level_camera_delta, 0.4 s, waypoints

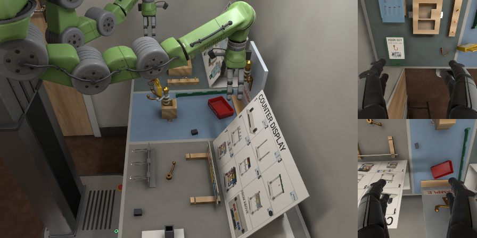R 187 635 854, 0 100 0, -5 0 100, 126, tips 18 -74 147, 18 74 147, -18 74 147, -18 -74 147. L -139 677 1345, 0 100 0, 5 0 -100, 126, tips 18 74 147, 18 -74 147, -18 -74 147, -18 74 147. Base. Camera 887, 0 69 73, 100 0 0

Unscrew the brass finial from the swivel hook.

R497500501500502500500t500502500i500498500m500498500r500502500 L501500498500505500500t500498500i500502500m500502500r500498500 B500500500
